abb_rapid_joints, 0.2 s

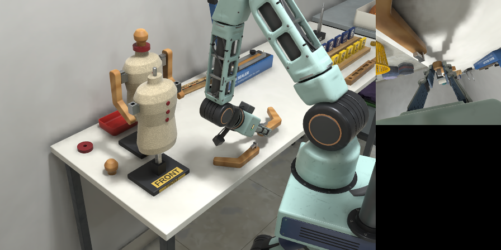R joints 18 37 7 141 -81 58 1, 236 -270 52, -28 -75 -59, 92 -38 4, 26. Torso joints 284. Camera 28 842 799, 31 -77 -55, -92 -38 1
MoveAbsJ [18.2,37.1,6.8,140.7,-81.0,58.0,1.0], vmax, fine, tool0;
g_MoveTo 25.7;
Set_torso [284.2];

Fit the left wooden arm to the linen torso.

MoveAbsJ [18.4,33.2,6.5,140.1,-76.5,59.3,3.6], vmax, fine, tool0;
g_MoveTo 0.0;
